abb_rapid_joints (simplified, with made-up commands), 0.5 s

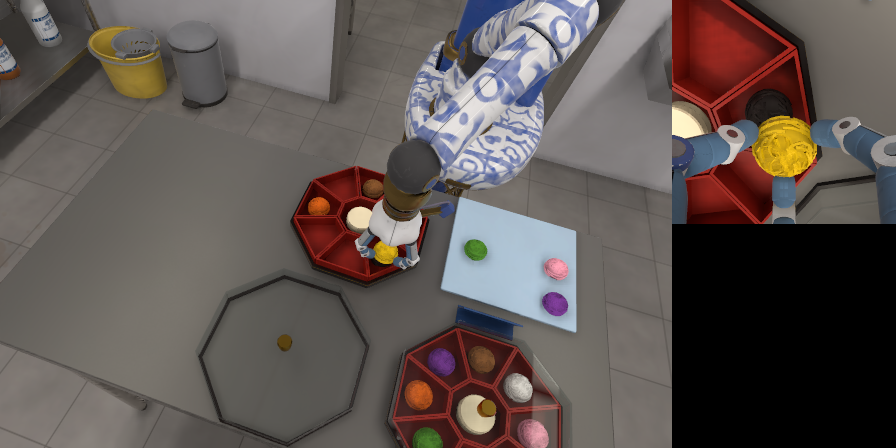R joints -23 39 -46 101 31 58 -36, 506 -84 79, -6 0 -100, 100 2 -6, 43, tips 0 -29 147, 26 15 146, -25 15 147. Torso joints 534. Base. Camera 937 -99 757, -55 -11 -83, -30 95 7
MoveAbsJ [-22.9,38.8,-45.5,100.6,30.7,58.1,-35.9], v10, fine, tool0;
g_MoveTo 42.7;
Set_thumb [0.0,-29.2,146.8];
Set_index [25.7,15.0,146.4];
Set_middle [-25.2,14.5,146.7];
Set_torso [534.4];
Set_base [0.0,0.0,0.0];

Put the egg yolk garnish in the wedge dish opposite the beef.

MoveAbsJ [-12.5,44.2,-44.1,93.6,31.3,60.4,-39.7], v150, fine, tool0;
g_MoveTo 27.9;
Set_thumb [0.0,-23.7,145.1];
Set_index [18.7,11.4,144.1];
Set_middle [-18.0,10.0,144.3];
